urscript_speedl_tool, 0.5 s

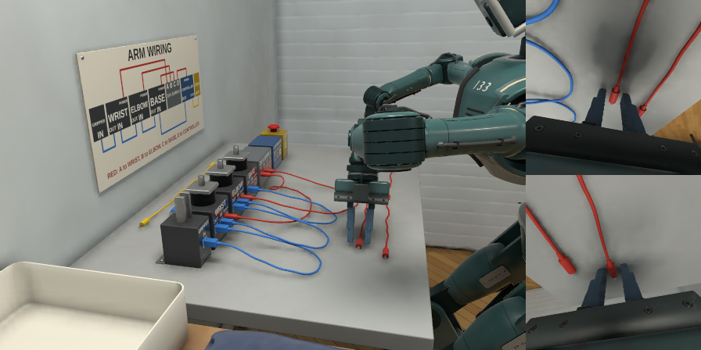R 353 463 1479, 9 94 33, -96 0 27, 24. L 188 463 888, -9 94 -34, 96 0 -27, 24. Base. Camera 483, -1 34 94, 100 3 0

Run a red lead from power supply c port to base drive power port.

speedl(in_tool([0.005, -0.001, 0.011, 0.00, 0.01, 0.00]), a=5) # right
rq_move(255) # right
speedl(in_tool([0.004, 0.000, 0.011, -0.01, 0.01, 0.00]), a=5) # left
rq_move(254) # left
set_base([0.000, 0.000, 0.000])
